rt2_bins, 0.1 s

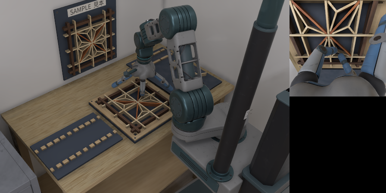R 472 78 853, 0 -1 -100, 78 -63 0, 9, tips 0 -14 158, 129 0 133, 0 14 158, -126 0 136. Base. Camera -408 785 1759, 59 -49 -64, -60 -80 5

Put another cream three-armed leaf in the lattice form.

0 128 126 135 128 128 130 240 128 128 128 128 128 128 128 128 128 128 128 128 128 128 128
